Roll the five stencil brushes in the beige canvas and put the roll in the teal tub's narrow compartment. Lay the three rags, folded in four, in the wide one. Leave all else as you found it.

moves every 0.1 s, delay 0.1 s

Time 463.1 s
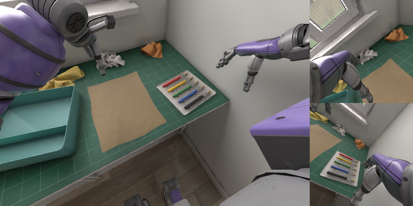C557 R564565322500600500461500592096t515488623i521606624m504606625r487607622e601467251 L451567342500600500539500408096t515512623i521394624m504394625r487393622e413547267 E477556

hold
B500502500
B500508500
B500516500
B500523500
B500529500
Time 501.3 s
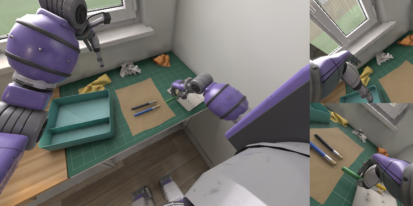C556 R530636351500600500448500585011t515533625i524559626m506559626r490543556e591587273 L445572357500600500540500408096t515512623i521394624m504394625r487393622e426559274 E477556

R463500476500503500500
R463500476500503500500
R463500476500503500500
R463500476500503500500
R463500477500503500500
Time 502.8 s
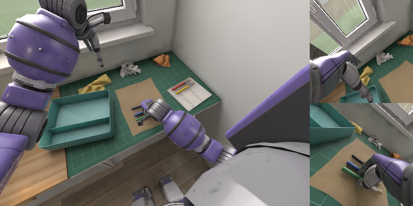C556 R492643326500600500456501590011t515533625i524559626m506559626r490543556e563602260 L445572357500600500540500408096t515512623i521394624m504394625r487393622e426559274 E477556

R498502504
R498501504
R498501504
R498501504500500500500
R498502504
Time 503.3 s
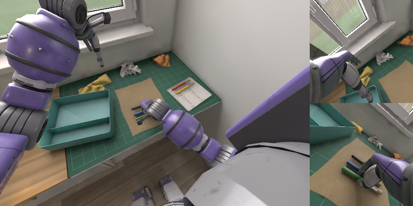C556 R491644328500600500456500590011t515533625i524559626m506559625r490543556e562602261 L445572358500600500540500408096t515512623i521394624m504394625r487393622e426560274 E477556

R498502504
R498502505
R499502505
R499502505
R499502504
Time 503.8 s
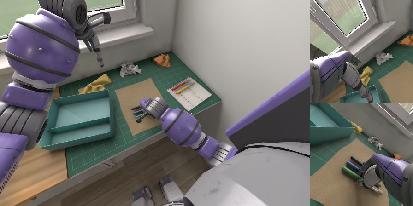C556 R490644330500600500456500590011t515533625i524559626m506558625r490543556e560602263 L445572358500600500540500408096t515512623i521394624m504394625r487393622e426560274 E477556

R499502503
R499502503m500496499r500501500
hold
hold
hold
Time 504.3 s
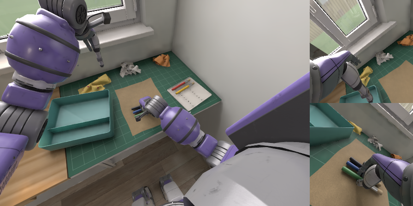C556 R489644332500600500456500590011t515533625i524559626m506559625r490543556e559602264 L445572358500600500540500408096t515512623i521394624m504394625r487393622e426560274 E477556

Rt501512496
Rt500506498i499497499m500498499
Rt500499500i500501500m500500499
Rm500501500
Rt500499500i500502500m500502500
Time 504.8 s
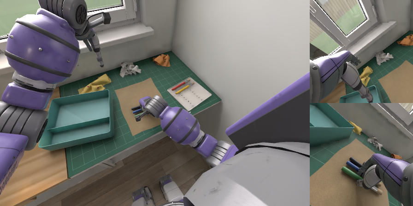C556 R489644332500600500456500590012t515532625i524559626m506559625r490544556e559602264 L445572358500600500540500408096t515512623i521394624m504394625r487393622e426560274 E477556

Rt500499500i500502500m500503501
Rt500497500i500504500m500505501
Rt500496500i500505500m500508501r500498504
Rt500497500m500509501r500499505
Rm500508501r500499505
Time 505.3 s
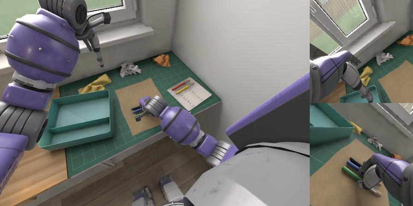C556 R489644332500600500456500590019t515528625i524564626m506562625r490543557e559602264 L445572358500600500540500408096t515512623i521394624m504394625r487393622e426560274 E477556

Rt500500499m500506501r500499505
Rr500499504
Rr500499504
hold
Rm500501501
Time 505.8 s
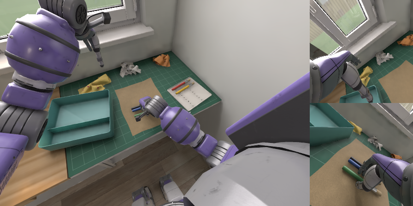C556 R489644332500600500456500590025t515527624i524566626m506568625r490541565e559602264 L445572358500600500540500408096t515512623i521394624m504394625r487393622e426560274 E477556

hold
Rm500499500
R501499500
R501495500
R500490500m500499500
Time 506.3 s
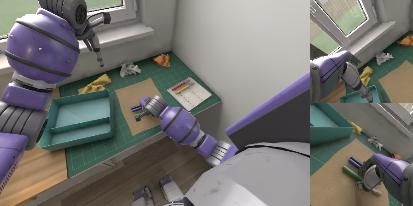C556 R489644332500600500456500590025t515527624i524566626m506568625r490541566e559602264 L445572358500600500540500408096t515512623i521394624m504394625r487393622e426560274 E477556

R500485500m500498500
R500485500
R500488500
R500493500
hold
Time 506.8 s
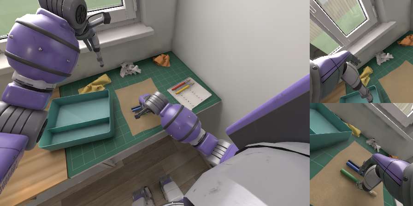C556 R489638331500600500456500590024t515527624i524566626m506566625r490541566e559602265 L445572358500600500540500408096t515512623i521394624m504394625r487393622e426559274 E477556

hold
R507500505
R516500511500499500500
R526500519500498500500
R533500524500497500500
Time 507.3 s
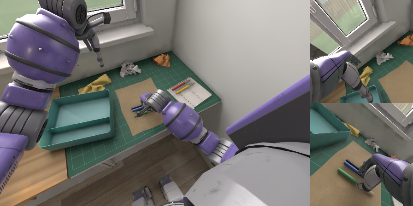C556 R492637334500600500456500590024t515527624i524566626m506566625r490541566e562601266 L445572358500600500540500408096t515512623i521394624m504394625r487393622e426559274 E477556

R536499527500497500500
R537499527500497500500
R537499526500497500500
R537499526500497500500
R536499526500497501500
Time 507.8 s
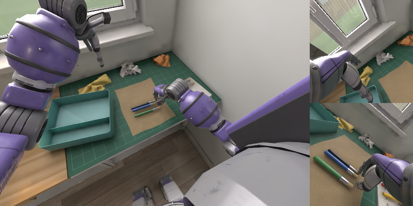C556 R511637347500600500451500587024t515527624i524566626m506566625r490541566e575596273 L445572357500600500540500408096t515512623i521394624m504394625r487393622e426559274 E477556

R536499527500497500500
R537499527500497500500
R536499526500497500500
R537500526500497500500
R537500527501498500500
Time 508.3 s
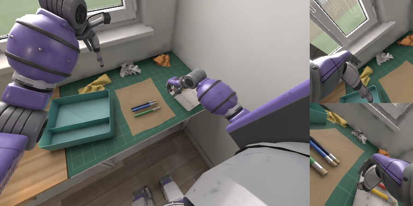C556 R529636360500600500446500584024t515527624i524566626m506566625r490541566e585588280 L445572357500600500540500408096t515512623i521394624m504394625r487393622e426560274 E477556

R536500526501498500500
R533501524500497500500
R527503520
R519507513500499500500
R510511507
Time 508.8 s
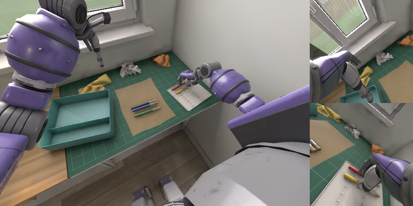C556 R547637373500600500442500582024t515527624i524566626m506566625r490541566e590581287 L445572358500600500540500408096t515512623i521394624m504394625r487393622e426560274 E477556

R504513503
R500513500
R500510500
R500508500
R500505500
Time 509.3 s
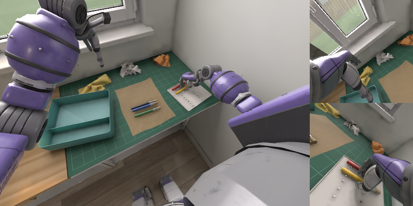C556 R550642375500600500442500581024t515527624i524566626m506566625r490541566e588581288 L445572357500600500540500408096t515512623i521394624m504394625r487393622e426560274 E477556

hold
R500503499
hold
hold
R500502499t500502500i500496499m500498500
Rt500504500i500494500m500496500
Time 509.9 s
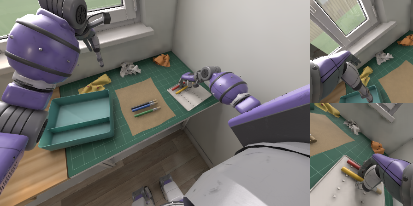C556 R549643376500600501442499582023t515527624i524566626m506565625r490541566e587582288 L445572358500600500540500408096t515512623i521394624m504394625r487393622e426560274 E477556

Rm500496500
Rt500504500i500495500m500496500
Rt500503500i500494499m500496500
Rt500503500i500498499m500496500
Rt500499500i499500500m500498500
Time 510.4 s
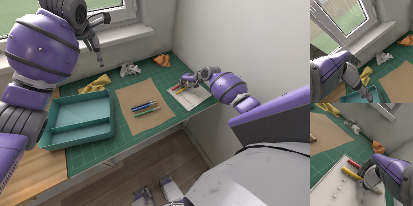C556 R549644375500600500442500581013t515531624i525559626m506559625r490541566e587582288 L445572357500600500540500408096t515512623i521394624m504394625r487393622e426560274 E477556

Rt500504499i499497499m500499499
Rt500509497i499495498m500497498r500500498
Rt501512497i499493498m500496498r500500497
hold
Rm500496498r500500497
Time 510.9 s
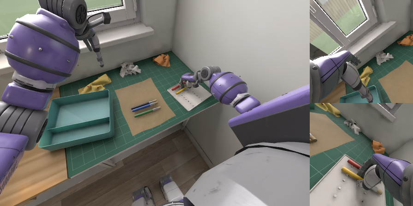C556 R549644375500600500442500581011t515533624i524558625m506559625r490541564e587582288 L445572357500600500540500408096t515512623i521394624m504394625r487393622e426559274 E477556

Rr500500497
hold
Rr500500497
hold
R500498500
R500495500r500501498
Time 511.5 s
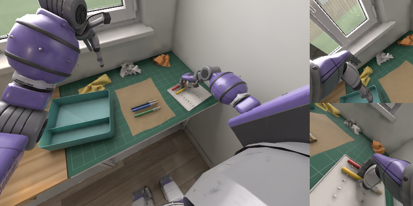C556 R550644375500600500442500582010t515533624i524558625m507559625r490541559e587582288 L445572357500600500540500408096t515512623i521394624m504394625r487393622e426559274 E477556

R500491500
R500488500
R497486497500499500500r500501499
R493487494
R486490487500501500500
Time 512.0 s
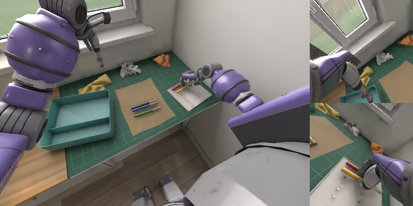C556 R549639375500600500442500581010t515533624i524558625m507558625r490542557e589580287 L445572358500600500540500408096t515512623i521394624m504394625r487393622e426559274 E477556

R479493481500503500500
R472497475500503500500
R469498472500503500500
R467500470500503500500
R467500470500503500500
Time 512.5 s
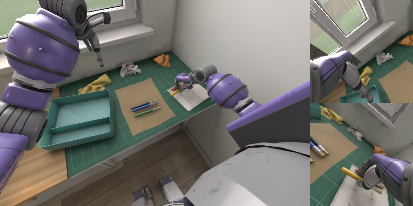C556 R538636365500600500445500583010t515533624i524558625m507558625r490543556e590584281 L445572358500600500540500408096t515512623i521394624m504394625r487393622e426559274 E477556

R467501471499503500500
R467501471499503500500
R467500471500503500500
R468500470500503500500
R468500471500503500500
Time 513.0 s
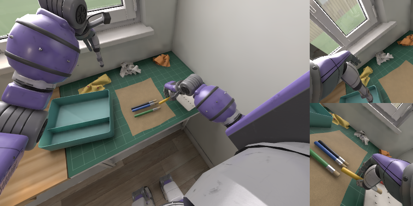C556 R521636349500600500450500586010t515533624i524558625m507558625r490543556e584591273 L445572357500600500540500408096t515512623i521394624m504394625r487393622e426559274 E477556

R467500471500503500500
R467500471500503500500
R467501470499503500500
R468501471499503500500
R470501473500503500500
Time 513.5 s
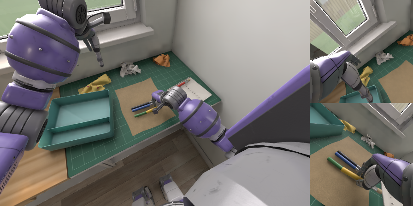C556 R504636334500600500455500589010t515533624i524558625m507558625r490543556e572599265 L445572357500600500540500408096t515512623i521394624m504394625r487393622e426559274 E477556

R476504478500503500500
R482508484
R490512491
R496514496
R500513500
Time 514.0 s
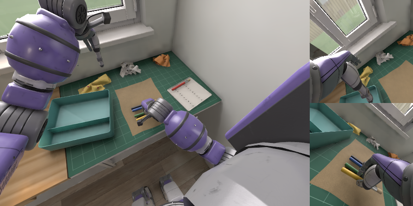C556 R493639324500600500458500591010t515533624i524558625m507558625r490543556e564602258 L445572358500600500540500408096t515512623i521394624m504394625r487393622e426560274 E477556

R500510501
R499507501
R499504502
R499502503
R499500504
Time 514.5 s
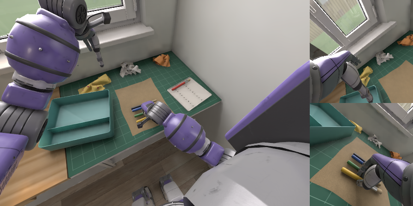C556 R492643324500600500458500591010t515533624i524558625m507558625r490543556e563602258 L445572357500600500540500408096t515512623i521394624m504394625r487393622e426559274 E477556

R498500505
R498500505
R498500504
R498500504
R498501504
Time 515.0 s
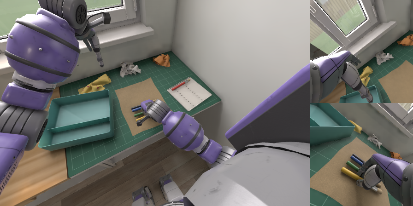C556 R492644326500600500458500591010t515533624i524558625m507558624r490543556e562602259 L445572357500600500540500408096t515512623i521394624m504394625r487393622e426560274 E477556

R498501504
R499500503
R499500503
hold
hold
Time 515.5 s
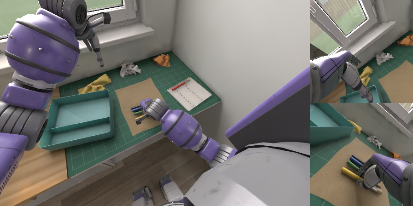C556 R491644328500600500458500591010t515533624i524558625m507558624r490543556e561602261 L445572358500600500540500408096t515512623i521394624m504394625r487393622e426560274 E477556

hold
Rt501505498i500497499m500499499
Rt500499500i500499500m500499500
Ri500501500m500501500
Rt500499500i500502500m500502500
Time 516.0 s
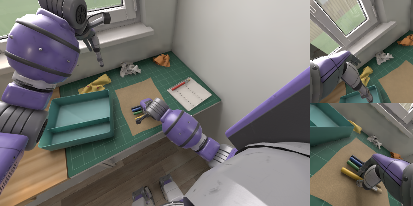C556 R491644328500600500458500591011t515532624i524558625m507558624r490543556e561602261 L445572357500600500540500408096t515512623i521394624m504394625r487393622e426559274 E477556

Rt500498500i500503500m500503500
Rt500497500i500504500m500504500
Rt500497500i500506500m500505501r500499503
Rm500505501r500498506
Rr500498507
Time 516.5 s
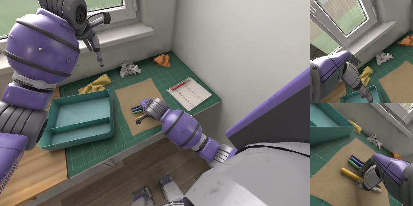C556 R491644328500600500458500591018t515529624i524562625m507562624r490542557e561602261 L445572357500600500540500408096t515512623i521394624m504394625r487393622e426559274 E477556

Rt500499500m500503501r500499505
Rr500500504
Rm500502501
hold
hold
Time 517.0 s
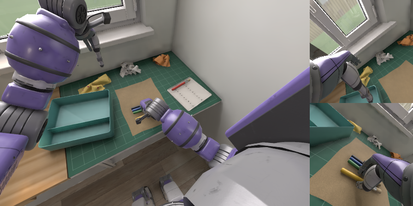C556 R491644328500600500458500591023t515528624i524565625m507566625r490540565e561602261 L445572357500600500540500408096t515512623i521394624m504394625r487393622e426560274 E477556

R500498500
R500494500m499502500
R500489500
R500485500m500499500
R500487500
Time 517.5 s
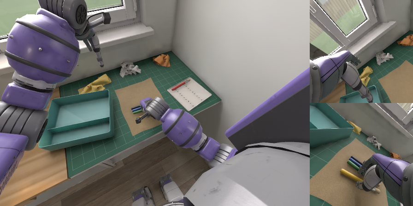C556 R491641328500600500458500591024t515528624i524565625m506568626r490541566e561602261 L445572357500600500540500408096t515512623i521394624m504394625r487393622e426560274 E477556

R500491500
R500495500
hold
hold
hold
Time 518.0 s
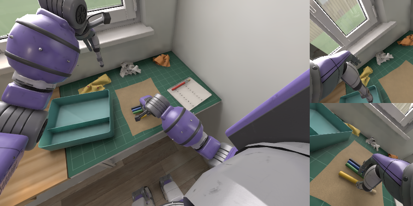C556 R491637328500600500458500591023t515528624i524565625m506566626r490541566e560602262 L445572357500600500540500408096t515512623i521394624m504394625r487393622e426559274 E477556

R506500507
R514500514500499500500
R523500523501498500500
R528499528500497500500
R531499531500496500500
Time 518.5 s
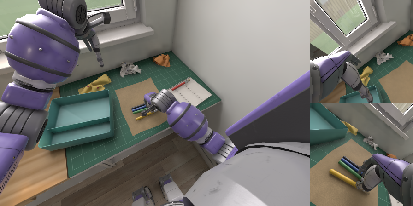C556 R497637335500600500457500590023t515528624i524565625m506566626r490541566e564601265 L445572358500600500540500408096t515512623i521394624m504394625r487393622e426559274 E477556

R533499533500496500500
R532499532500497500500
R533499533500497500500
R532499532500497500500
R532499532500497500500
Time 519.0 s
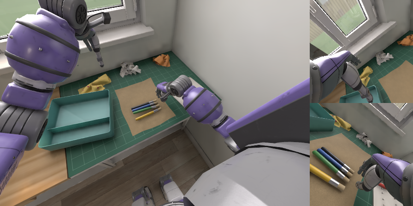C556 R514636352500600500451500587023t515528624i524565625m506566626r490541566e575595275 L445572357500600500540500408096t515512623i521394624m504394625r487393622e426560274 E477556

R532499532500497500500
R532500531500497500500
R532499532501497500500
R532499532501497500500
R531499532500497500500
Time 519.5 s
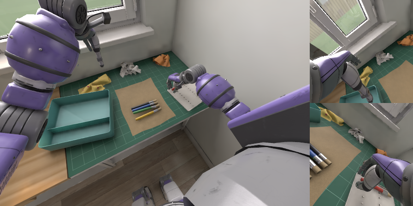C556 R530636368500600500446500584023t515528624i524565625m506566626r490541566e582587284 L445572357500600500540500408096t515512623i521394624m504394625r487393622e426560274 E477556

R530500530500497500500
R526503525500497500500
R520506520
R512510512501499500500
R505512505501499500500
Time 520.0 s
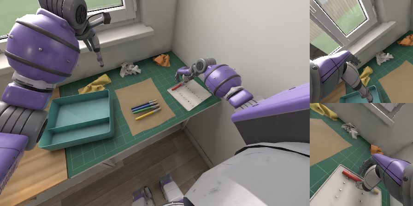C556 R544637382500600500442500582023t515528624i524565625m506566626r490541566e583581293 L445572357500600500540500408096t515512623i521394624m504394625r487393622e426560274 E477556

R502513501
R500510501
R499508500
R500505500
R500503500
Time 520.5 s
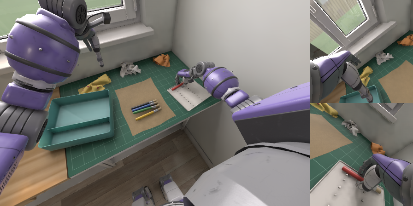C556 R544643382500600500441500581023t515528624i524565625m506566626r490541566e580582294 L445572357500600500540500408096t515512623i521394624m504394625r487393622e426559274 E477556

hold
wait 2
Rt500504500i499495500m500494499
hold
Rt500504500i500495500m500495500
Rt500504500i500497500m500501500
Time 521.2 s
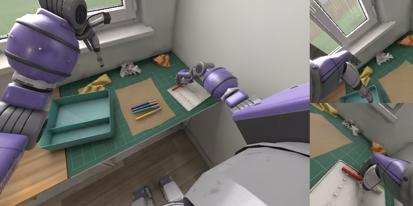C556 R544643382500600500442500581017t515530624i524562626m506562625r490541566e580582294 L445572357500600500540500408096t515512623i521394624m504394625r487393622e426559274 E477556

Ri500500499m500501500
Rt500504500i500501500
Rt500502499i500497499m500497499
Rt501505498i499493499m500495499r500500498
Rt501509497i499491498m500493498r500500497
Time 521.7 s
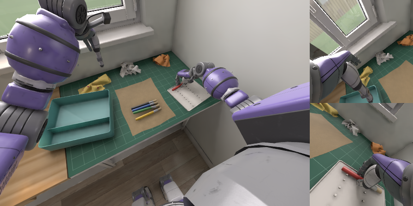C556 R544643382500600500442500581013t515534624i524561625m506562625r490541566e580582294 L445572357500600500540500408096t515512623i521394624m504394625r487393622e426560274 E477556

Ri499494498m500495498
Rt501510497i499494498r500500497
Rr500500497
Rt501510497m499497499
Rr500500497
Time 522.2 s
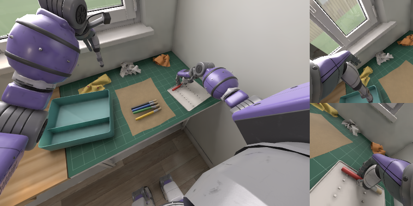C556 R544643382500600500442500581009t515534624i524559625m507559624r490541561e580582294 L445572357500600500540500408096t515512623i521394624m504394625r487393622e426560274 E477556

hold
R500499500
R501497500t501507498i499495498m500498499r500501498
R501494500t501505499i499496499m500499500
R500489500t500503499r500501500
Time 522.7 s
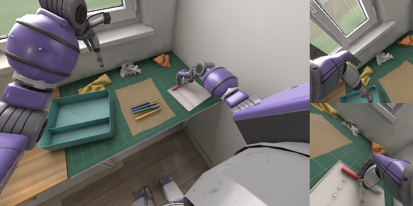C556 R544643382500600500442500581007t515536623i524558625m506558624r490541558e580582294 L445572357500600500540500408096t515512623i521394624m504394625r487393622e426560274 E477556

R498487497t500501500m500499500
R494486494t500502500i500499500m500498500
R489489487500501500500t499496502i501501501m500500501r500498508
R483493479500502500500t499499502i501498501m500497501
R478497472499503500500t500501502m500497501
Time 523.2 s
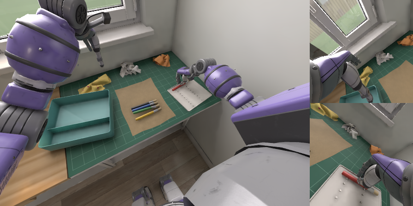C556 R542637380500600500442500581001t515540623i523555625m506557625r490541560e583581292 L445572357500600500540500408096t515512623i521394624m504394625r487393622e426559274 E477556

R474499468499503500500t500504500i500496500m500495500
R480499475500502500500i500499500m500499500
R490500488t500506498i499497499m500497499
Rt501510497i499495499m500496498r500500498
Rt501511496i498494498m500495497r500500497
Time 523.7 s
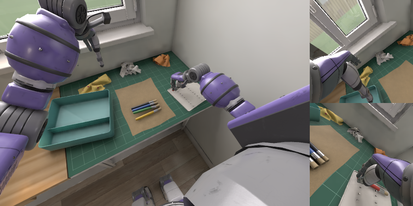C556 R533636368501600500445500584000t515541624i524552625m506553625r490540566e585585284 L445572357500600500540500408096t515512623i521394624m504394625r487393622e426559274 E477556

Rt500503499i499498499m500499499r500500497
R501500501t500501500i500499500m500501500
R504500504t500495500i500505500m500505500r500500501
R508501509500499500500t500488501i501512501m500511501r500500503
R512501514t500486501i501513500m500512501r500500503
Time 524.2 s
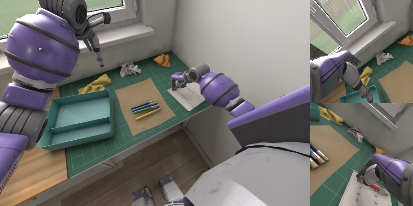C556 R533636368500600500445500584000t515542624i524552626m506553625r490540563e585585285 L445572357500600500540500408096t515512623i521394624m504394625r487393622e426560274 E477556

R514501517500499500500i500510500
R515501519500498500500m500504500
R515502518
R515502518500498500500
R512504515
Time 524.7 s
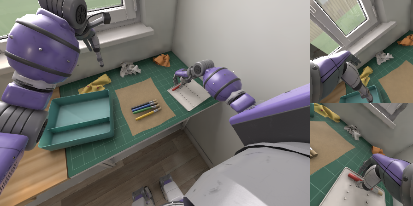C556 R540637377500600500443500582022t515529625i524565626m506565625r490540566e584582290 L445572357500600500540500408096t515512623i521394624m504394625r487393622e426559274 E477556

R509505512
R506508507
R503509503
R501509501
R500508501
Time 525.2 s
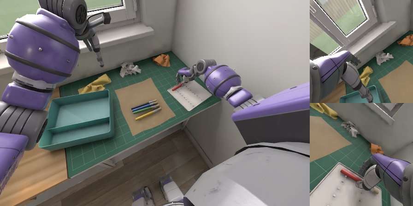C556 R545640382500600500442500581022t515528625i524566626m506566625r490540566e582581294 L445572357500600500540500408096t515512623i521394624m504394625r487393622e426560274 E477556

R500508501
R500507500
R500506499
R500505499
R500503500500499500500
